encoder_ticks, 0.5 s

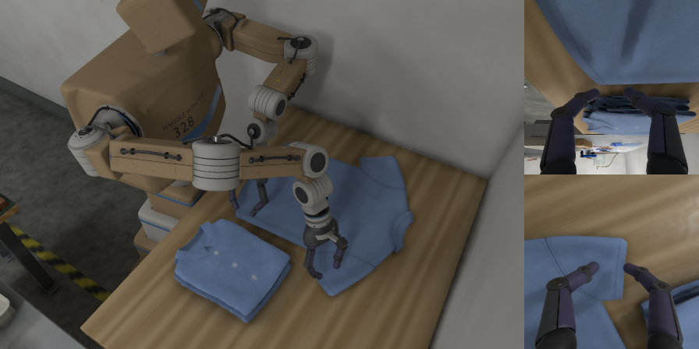R joints 107 2 -124 64 -69 5 -82, 556 -203 839, 30 -22 -93, -58 -81 0, 36, tips 0 -27 146, 0 26 147. L joints 94 -6 -94 96 -60 -3 7, 291 -110 839, -4 -43 -90, 100 -9 0, 36, tips 0 26 146, 0 -26 146. Torso joints 416. Base. Camera 622 -723 1744, -28 61 -74, 92 39 -2
3261,2071,641,2774,1266,2102,1116,36,0,-27,146,0,26,147,3115,1976,976,3140,1364,2019,2123,36,0,26,146,0,-26,146,416,0,0,2048

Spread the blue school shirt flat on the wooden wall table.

3239,2066,633,2761,1280,2091,1115,36,0,-26,147,0,26,147,3099,1964,958,3123,1371,2005,2112,35,0,26,146,0,-26,147,416,0,0,2048
